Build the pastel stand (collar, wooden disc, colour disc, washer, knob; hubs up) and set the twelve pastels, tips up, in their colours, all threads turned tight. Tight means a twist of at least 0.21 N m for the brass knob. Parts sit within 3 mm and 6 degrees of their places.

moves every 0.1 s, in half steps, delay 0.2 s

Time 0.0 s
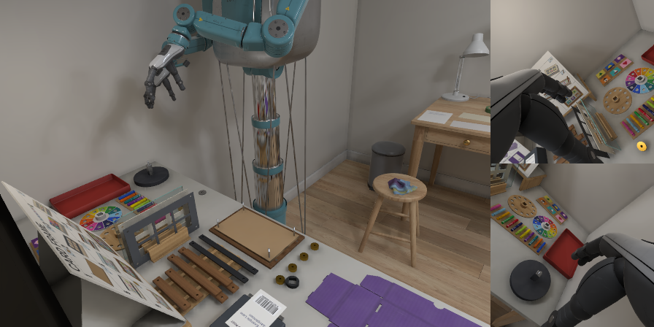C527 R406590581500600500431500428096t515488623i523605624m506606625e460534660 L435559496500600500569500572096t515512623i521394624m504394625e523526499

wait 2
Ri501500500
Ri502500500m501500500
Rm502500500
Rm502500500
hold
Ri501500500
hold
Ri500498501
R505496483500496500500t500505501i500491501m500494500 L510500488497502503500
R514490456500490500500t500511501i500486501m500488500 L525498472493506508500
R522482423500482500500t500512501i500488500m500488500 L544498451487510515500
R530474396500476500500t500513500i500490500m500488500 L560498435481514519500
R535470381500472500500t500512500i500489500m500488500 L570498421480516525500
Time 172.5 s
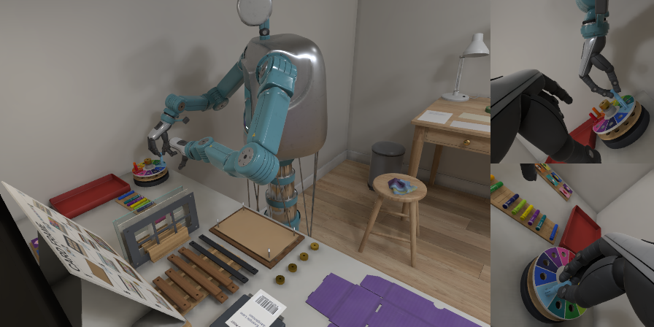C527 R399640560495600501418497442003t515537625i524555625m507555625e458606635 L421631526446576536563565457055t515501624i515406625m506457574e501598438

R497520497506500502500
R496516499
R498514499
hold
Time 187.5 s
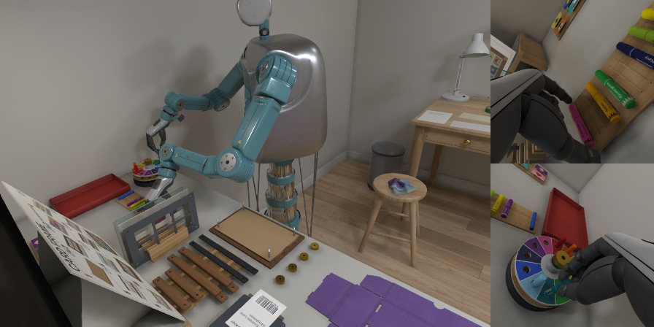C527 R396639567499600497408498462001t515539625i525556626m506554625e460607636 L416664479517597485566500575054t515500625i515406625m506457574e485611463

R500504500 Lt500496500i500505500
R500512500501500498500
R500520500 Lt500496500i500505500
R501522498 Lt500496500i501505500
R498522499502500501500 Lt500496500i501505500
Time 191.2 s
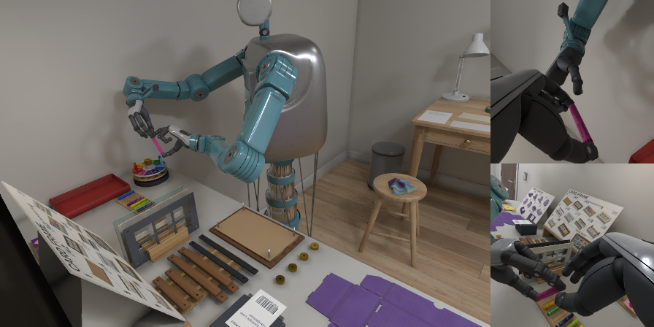C527 R405604524544585471482477404024t515527624i524566625m506566625e441584603 L413614520412547506543585471044t515494624i515414626m507456563e492598443

R505506497
hold
hold
hold
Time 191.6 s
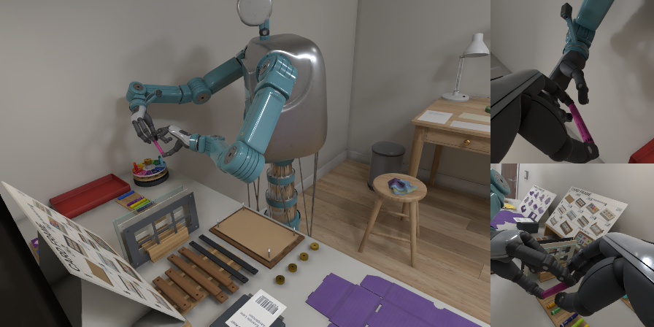C527 R407608523544585471482477404024t515527624i524566625m506566625e443587603 L412614520412547506543585471045t516494624i515414626m507455562e492598443

Rt500504500i500495500m500496500
Lt499487500
Rt500504500i500495500m500496500
Rt500504500i500495500m500496500
Ri500495500m500496500
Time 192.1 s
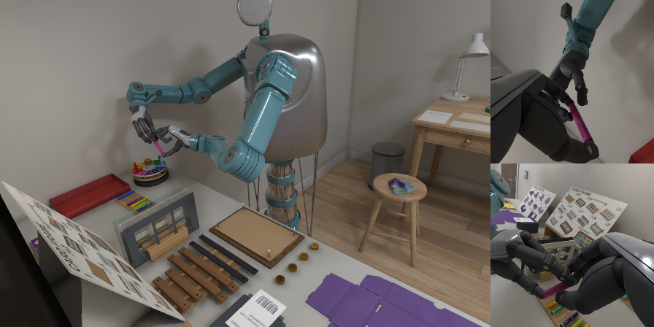C527 R407608523544585471482477404017t515530624i524562625m506563625e443587603 L412614520412547506544585471045t516494624i515414626m507455562e492598443

Rt500504500i500495500m500496500
Rt500504500i500494500m500496500
Rt500504500i500499499m500496500
Rt500504500i500500499m500496500
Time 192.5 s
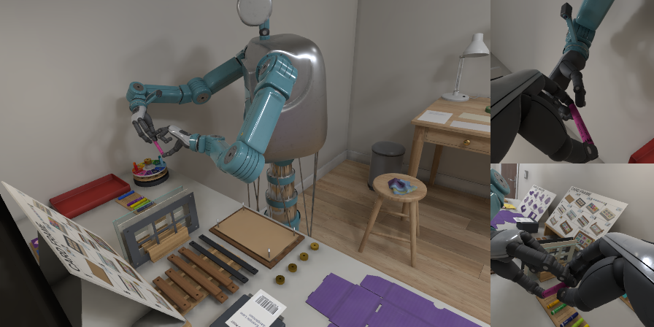C527 R407608523544585471482477404008t515534624i524557626m506558625e443587603 L412614520412547506544585471045t515494624i515414626m507455562e492598443

Rt500499500m500496500
Rt500501500i499499500m500501500
Rt501506498i499496499m500499499
Rt501510497i499495499m500498498
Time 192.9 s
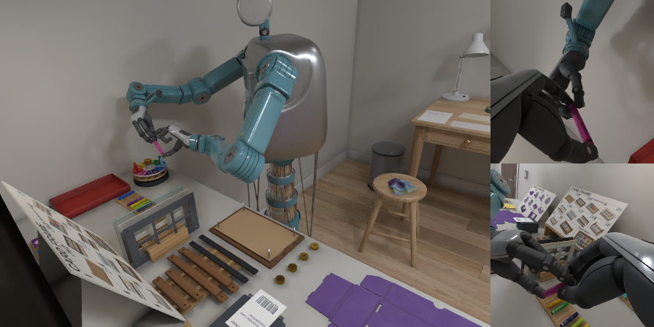C527 R407608523544585471482477404006t515535625i524557625m506555625e443587603 L412614520412547506544585471045t515494624i515414626m507455562e492598443

Rm500497498
Rm500497499 Lt502487500
hold
hold
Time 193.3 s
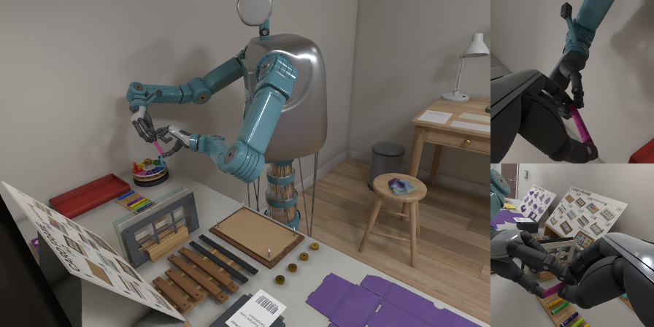C527 R407608523544585471482477404003t515537624i524556626m506555625e443587603 L412614520412547506544585471045t515494624i515414626m507455562e492598443

R496502501 L497502501t500493500i500506500
R494504500 L496502501t499500500i501500500
R494504500 Lt499501500i500499500
R489504501 L503498499t499502500i500499500
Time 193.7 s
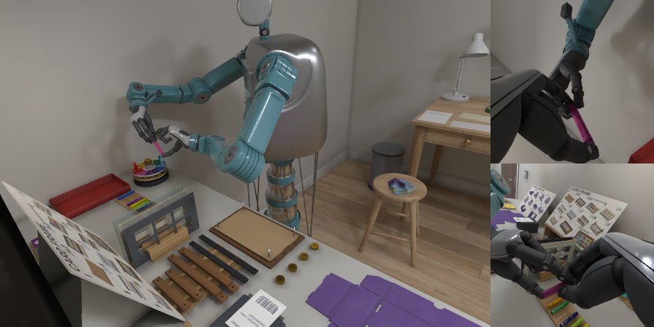C527 R407608523544585471482477404003t515537624i524556626m507555625e442587603 L412614520412547505544585471045t516494624i515414626m507455562e492598443

R478512504502502501500e492478493 L520490498t500502500i500498500
R465520506501506503500e490474499 L533486495501496496500t500502500i500497500
R461522519503522511500 L521502486505482485500t500504500i500494500m500501504
R464524537506538521500i499495498m499496498 L500524473507466471500m500502507
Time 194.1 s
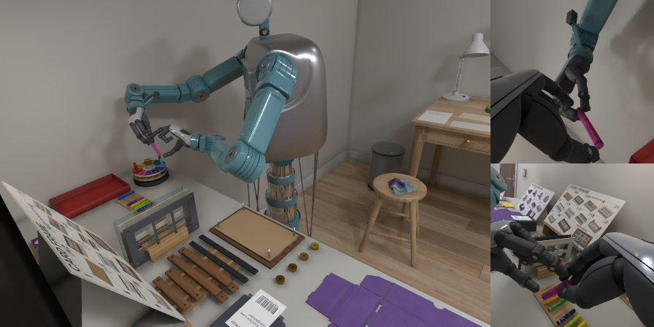C527 R403610524543585471481477404003t515537624i524556626m507555625e442584602 L414613520412547505544585471049t515497624i515412626m507455562e492598442

R465524552510552528500 L483542466509454459500m500501508
R466526555511560533500t501508497i498494498e531560595 L476552461511448451500m500500506e467528546
R469526553513564533500t501509497e535552578 L472560454513444450500i500499500m500500505e461524553
R470524551516562530500t501510497i498494498e533540554 L469560451518442449500
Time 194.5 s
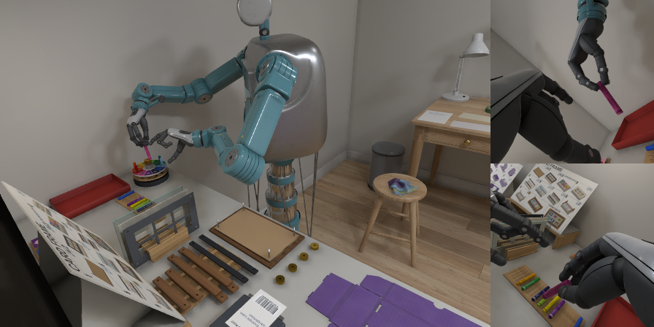C527 R394615532520592467457478412002t515537624i524556625m506554624e443590614 L414619513426566488567573490054t515500624i515407626m507457570e492601446

R469522545516556528500i499493498 L467562450524442451500
R471526539516550524500t501510497m500496498 L468562448527442454500
R477536528512538516500 L470562449529444459500
R486546519509526511500 L472560449532448464500
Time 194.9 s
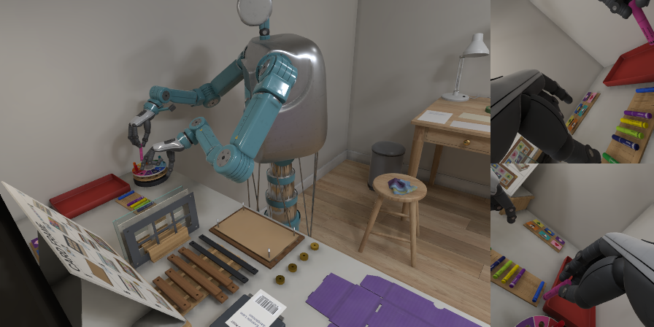C527 R387621542487596476429474434002t515538624i524556626m506554624e450599626 L409633503463590476585543530054t515500624i515406626m507457574e485606456

R493548510 L474558454530454470500
R497542503 L478556462527460475500
R498526499 L484554472520470481500
L489548480512480489500
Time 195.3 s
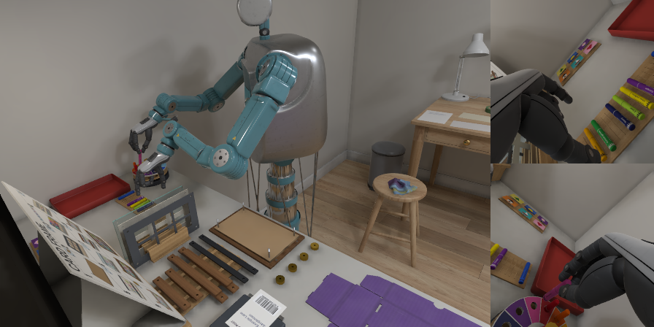C527 R384630546478596484422472444001t515538624i525556626m506554624e454605626 L405646493495599489574511566054t515500624i515406626m506457574e480609465

L497530489506490495500
hold
Ri498492497m500497499
hold
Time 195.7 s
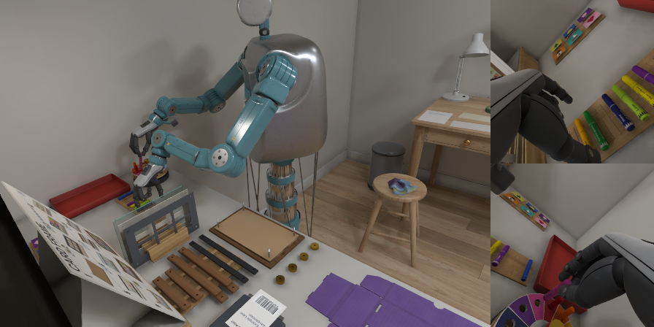C527 R384632546478596484422473444001t515538624i525556626m506554624e455606625 L403654490504600497566500576054t515500624i515406626m506457574e479609469

hold
R501518504491500501500 L497510501e496496499
R500536506484498504500 L497520501
R500536506489498503500 L498524499500498500500
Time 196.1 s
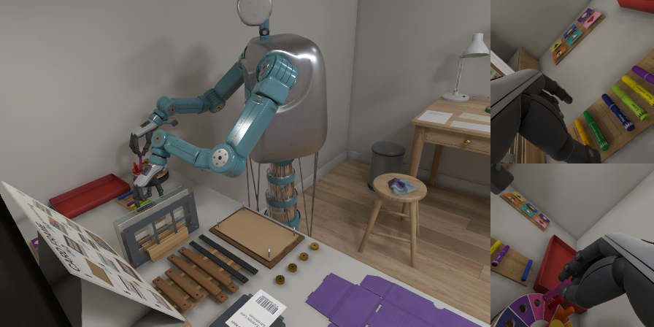C527 R384632546477596483422472444001t514538624i525555626m506554624e455606625 L403654490503600497566500575054t515500624i515406626m506457574e479610469

R501520504 L500526500
R503510503 L500524500
R503506503501500498500 L500520500
R495502496507500490500 L500516500
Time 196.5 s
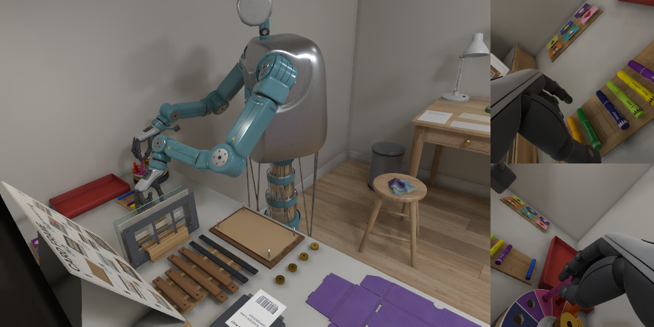C527 R384638547476594477423467446001t514538624i525555626m506554624e459609628 L403659490504600497565500576054t515500624i515406626m506457574e479610469

R485500489515500478500 L500516500
R480500483520500470500 L500514500
R480502483521500471500 L500510500
R488500490514500481500
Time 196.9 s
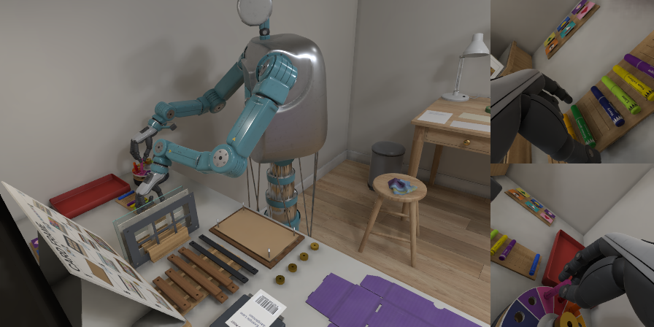C527 R382639546486598483420479444001t514538624i525555626m506554624e455606625 L403663490503600497565500576054t515500624i515406626m506457574e480611470

L500502500
hold
R500498500500500500500
hold
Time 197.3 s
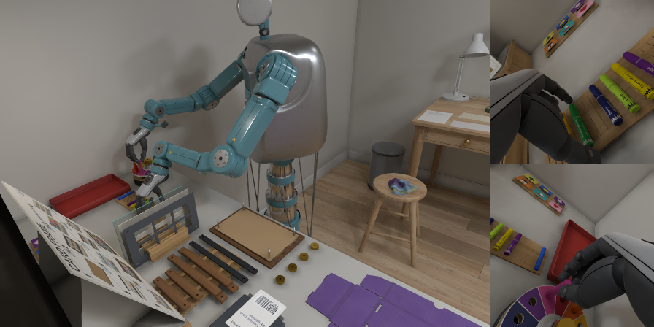C527 R381639545498600492418493443001t514538624i525555626m506554624e449599617 L403664490503600497565500576054t515500624i515406626m506457574e480611471

R498500499t503509497i497492497
hold
hold
R500506500 Lt500495500i500504500
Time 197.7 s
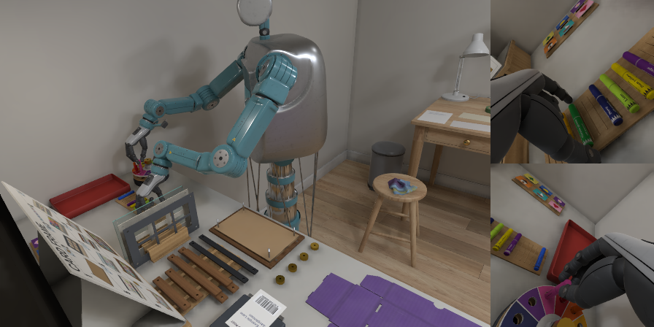C527 R381639545498600492418493443001t515538624i524556626m506553624e449599617 L403664490503600497565500576054t515500624i515406626m506457574e480611471

R500514500501500498500
R500522500 Lt500495500i500504500
R500524500 Lt500495500i500504500
R498522499499500497500 Lt500495500i500504500
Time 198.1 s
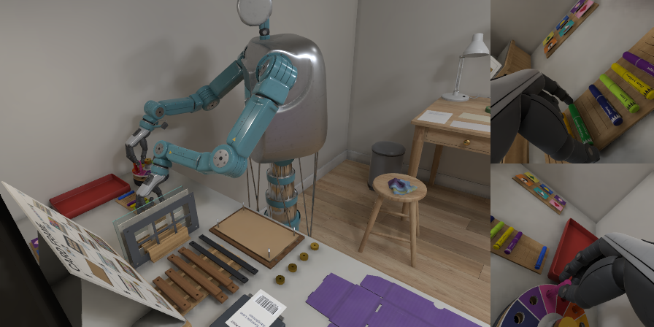C527 R381641545498600492418494443001t515538624i524556626m506553624e449599617 L403664490503600497565500576049t515496624i515409626m506457574e480611471

R497518497499500496500 Lt500495500i500504500
R497516497499500496500 Lt500498500i500502500
R499514497i498491496m500499499 Lt500493500i500507500m500500498
R500508500 Lt500489500i500512500m500500497
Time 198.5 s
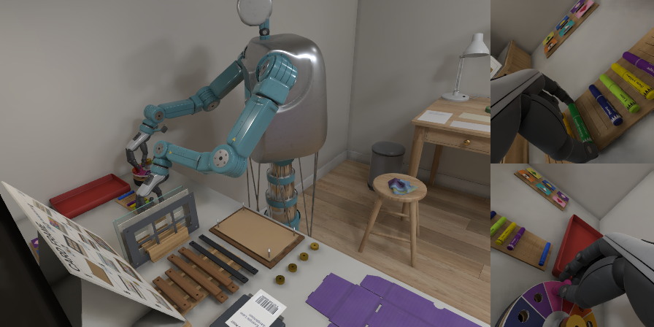C527 R380645544501600491418496443001t515538624i524556626m506553624e450600615 L403664490503600497565500576045t515493624i515411625m506457574e480611471

Lt500488500m500500497
Lt501487500i501513500m500500497
Lm500500497
Rt502508498i498492497m501499500 Lm500500497
Rt501504499i499496499 L500488500m500500497
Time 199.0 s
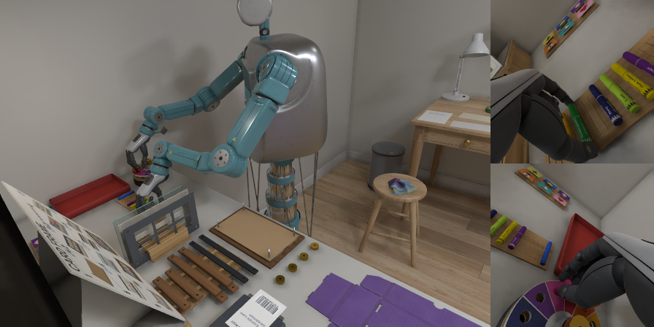C527 R380647544501600491418496443001t515538624i524556625m506553624e450600614 L403664490503600497565500576043t515492624i515412625m507457570e480611471

R500498500t500501500i500499500m499500500 L500468500
R500490500t500499500i500501500m499501500 L502448507494508505500m500500497
R500482500t500498500i500501500m500502500 L509438524483524516500
R500470500t500498500i499502500m500503500 L517432539473540525500
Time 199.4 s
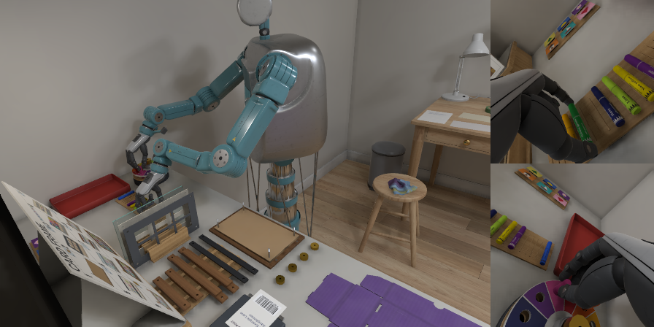C527 R380646544501600491418496443003t515537624i524557626m506554624e450600615 L403661490503600497565500576043t515492625i515413625m507456567e480611470

R500458500t500497500i499502500m500504500 L525430549467550532500t500487499m500499498e518492464
R506444495496494499500t500492500i500509499m500511500 L525428554466554536500e517488459
R517430486489480495500i500508499m501510501 L527428554467556538500e517486457
R528418477482464490500i500506500 L528428553471556541500e522484455
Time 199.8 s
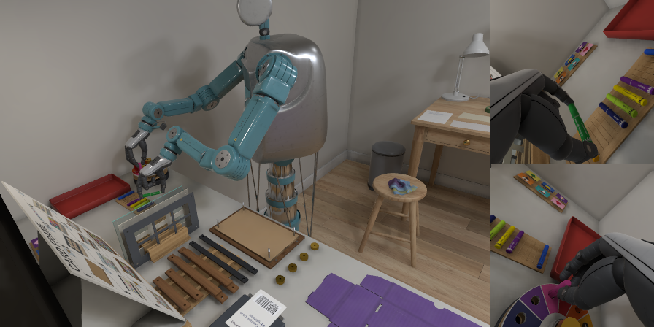C527 R380641544501600491418496443008t515535624i524559626m505557624e449599616 L405647496484597482580523555043t515492625i515412625m507456564e482610464

R539404468474450488500t500497500 L528430553473558546500e525480451
R547398462471442485500 L525432549479556548500e526478449
R548398460470440482500 L524434545485554548500e527474448
R543404461472442481500 L519440539488550545500
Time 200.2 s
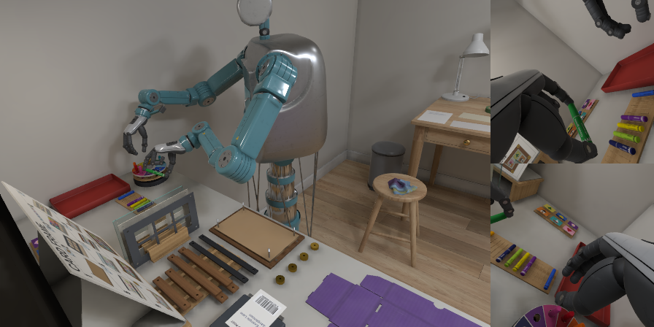C527 R386624539510598481433492426023t515528624i524567625m506566625e445594618 L410631507447582476582556513043t515492624i515412625m507455563e487606455

R541412462477446480500 L515450534490546539500
R540436464481454481500 L508464530494538532500
R542472467486466485500 L497476522496530526500
R538506472493478489500 L491488514497518518500
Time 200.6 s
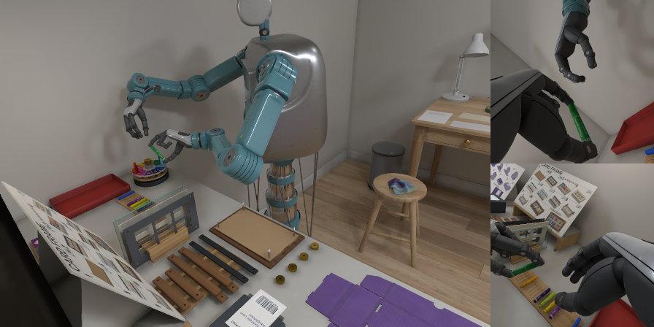C527 R396604531532590471467482408024t515527624i524567626m506566625e440584610 L413617517419558494558579480043t515492624i515412625m507455563e491601445

R530530478497490495500 L494496506498508508500
R524540484
R518536489
R511526493
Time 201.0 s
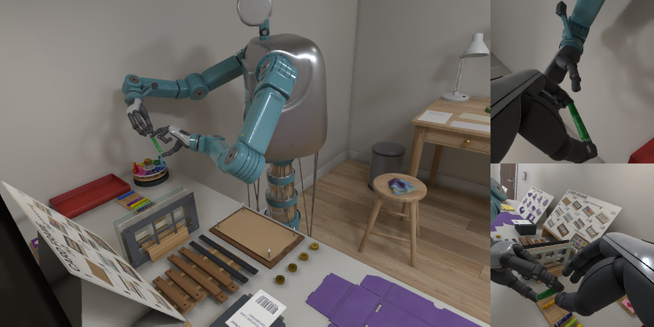C527 R404602525544585471482477404024t515527624i524567626m506566625e441583603 L412614520412547505544585471043t515492624i515412625m507455563e492599443

R505512497
hold
hold
R500500500
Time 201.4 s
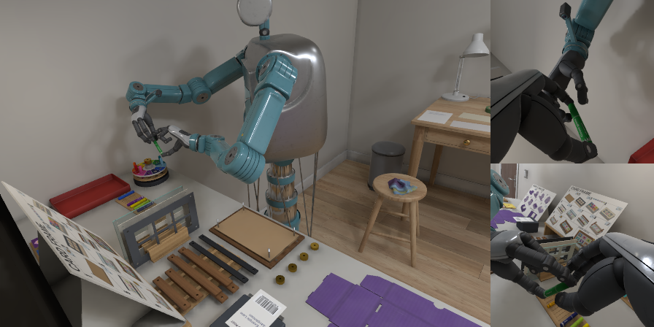C527 R407608523544585471482477404024t515527624i524567626m506566625e442587603 L412614520412547505544585471043t515492624i515412625m507455563e492599443

Rt500503500i500496500m500498500
Rt500505500i500494500m500495500
Ri500494500
Rt500504500i500494500m500495500 Lt502487500
Rt500504500i500494500m500495500
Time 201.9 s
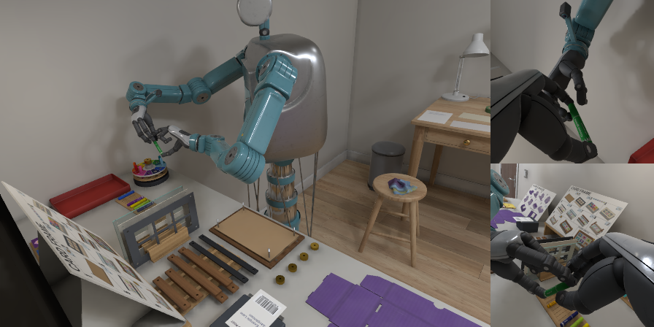C527 R407608523544585471482477404017t515530624i524562626m506563625e442587603 L412614520412547505544585471043t515492624i515412625m507455563e492599443

Rt500504500i500494499m500495500
Rt500504500i500493499m500495500
Rt500504500i500499500m500495500
Rt500499500m500497500
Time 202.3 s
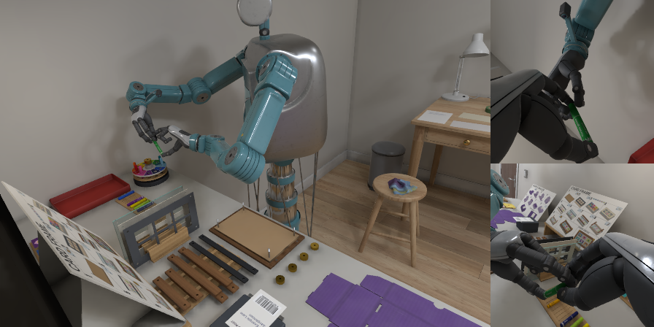C527 R407608523544585471482477404007t515535624i524556626m506557625e442587603 L412614520412547505544585471043t516492625i516412625m507455563e492599443

Rt501504499i499498499m500499499
Rt501508497i499495498m500497498
hold
Rt500508497i499495498m500496498
